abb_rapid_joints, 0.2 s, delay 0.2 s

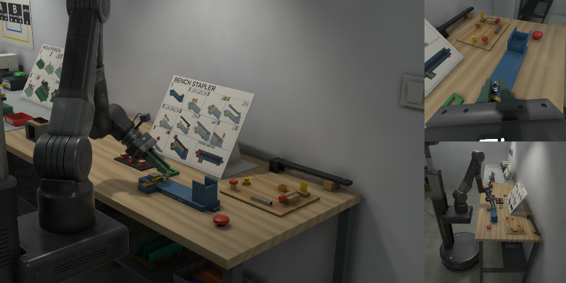R joints -37 39 128 -73 53 -16, 416 32 69, 39 -66 -64, -86 -51 0, 17. Torso joints 413. Base. Camera -596 -1212 668, 67 68 -30, 72 -70 2
MoveAbsJ [-37.1,38.7,128.4,-73.4,52.9,-16.1], vmax, fine, tool0;
g_MoveTo 17.0;
Set_torso [412.8];
Set_base [0.0,0.0,0.0];

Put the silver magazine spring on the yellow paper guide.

MoveAbsJ [-37.0,39.1,128.4,-73.7,52.8,-15.7], vmax, fine, tool0;
g_MoveTo 9.7;
